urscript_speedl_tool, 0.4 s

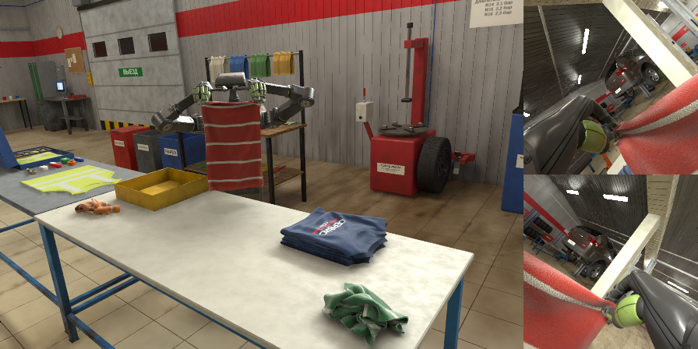R -293 196 1916, 0 66 -75, 1 -75 -66, 0, tips 17 38 124, 21 53 126, 9 52 127, -13 47 121, -27 49 109. L -41 199 1919, 10 67 -74, -8 74 67, 0, tips 16 -39 124, 20 -54 126, 7 -53 127, -13 -47 122, -28 -49 109. Base. Camera 729, -2 29 96, 100 6 0

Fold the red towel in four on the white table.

speedl(in_tool([0.007, 0.004, 0.008, 0.01, 0.00, 0.00]), a=5) # right
rq_move(255) # right
set_thumb([0.000, 0.000, 0.000]) # right
set_index([0.000, 0.000, 0.000]) # right
set_middle([0.000, 0.000, 0.000]) # right
set_ring([0.000, 0.000, 0.000]) # right
set_little([0.000, 0.000, 0.000]) # right
speedl(in_tool([-0.007, -0.004, 0.010, -0.01, 0.00, 0.00]), a=5) # left
rq_move(255) # left
set_thumb([0.000, 0.000, 0.000]) # left
set_index([0.000, 0.000, 0.000]) # left
set_middle([0.000, 0.000, 0.000]) # left
set_ring([0.000, 0.000, 0.000]) # left
set_little([0.000, 0.000, 0.000]) # left
set_base([0.108, 0.030, -0.095])
